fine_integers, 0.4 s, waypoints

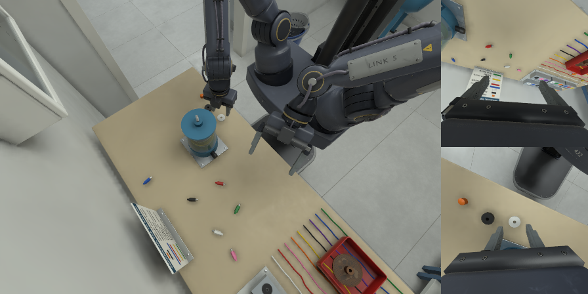R 354 -128 57, 0 0 -100, -48 88 0, 49. L 402 165 206, 60 23 -77, -36 93 -1, 110. Base. Camera 619 238 746, -22 -33 -92, -79 62 -3
35412,-12822,5735,7761,-30422,-35,4906,40180,16508,20593,-4538,24089,1571,10962,0,0,0

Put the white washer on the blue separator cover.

35461,-12799,1263,7782,-30441,-30,4906,40195,16509,20588,-4538,24092,1574,10963,6,-1,0
